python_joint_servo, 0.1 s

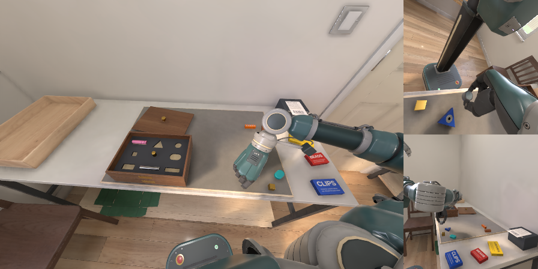R joints 80 86 -88 131 121 -80 -87, 269 -219 64, 1 0 -100, -60 80 0, 9, tips 15 30 123, 16 65 125, 6 44 65, -10 41 58, -21 41 52. Torso joints 582. Base. Head -14 49. Camera 127 -24 521, 64 -16 -75, -25 -97 0
arm.servo_j([1.389, 1.497, -1.535, 2.287, 2.106, -1.398, -1.511])
arm.gripper.move(0.009)
arm.move_thumb(0.015, 0.030, 0.123)
arm.move_index(0.016, 0.065, 0.125)
arm.move_middle(0.006, 0.044, 0.065)
arm.move_ring(-0.010, 0.041, 0.058)
arm.move_little(-0.021, 0.041, 0.052)
torso.move(0.582)
base.move(0.000, 0.000, 0.000)
head.move(-0.251, 0.853)

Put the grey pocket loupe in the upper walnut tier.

arm.servo_j([1.459, 1.439, -1.450, 2.271, 2.196, -1.463, -1.399])
arm.gripper.move(0.000)
arm.move_thumb(0.016, 0.044, 0.119)
arm.move_index(0.018, 0.052, 0.120)
arm.move_middle(0.006, 0.044, 0.064)
arm.move_ring(-0.011, 0.042, 0.057)
head.move(-0.249, 0.853)
